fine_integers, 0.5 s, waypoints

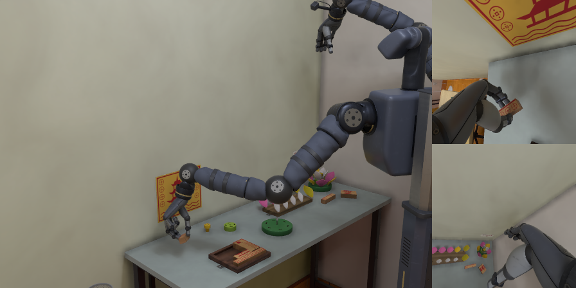R 450 141 1381, 0 0 -100, 100 0 0, 96, tips 15 -12 123, 21 106 124, 4 106 125, -13 107 122, -28 104 102. L 160 779 775, -30 -27 -92, -28 -89 35, 18, tips 15 -27 124, 23 -60 125, 6 -60 126, -10 -43 56, -22 -42 50. Base. Camera -1357 952 1509, 95 -19 -26, -20 -98 -2
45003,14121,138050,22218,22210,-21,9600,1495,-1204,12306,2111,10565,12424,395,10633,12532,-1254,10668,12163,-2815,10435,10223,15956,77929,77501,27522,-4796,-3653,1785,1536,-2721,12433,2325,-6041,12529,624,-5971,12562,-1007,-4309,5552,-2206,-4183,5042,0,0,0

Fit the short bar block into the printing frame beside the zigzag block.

45068,14120,138029,22223,22209,3,9600,1492,-1200,12307,2113,10562,12425,393,10631,12533,-1256,10666,12164,-2816,10434,10224,12054,73076,77985,29159,-394,-2087,329,1536,-4521,11933,2228,-5190,12243,556,-5050,12149,-1039,-4249,5567,-2134,-4097,5084,-7,2,2
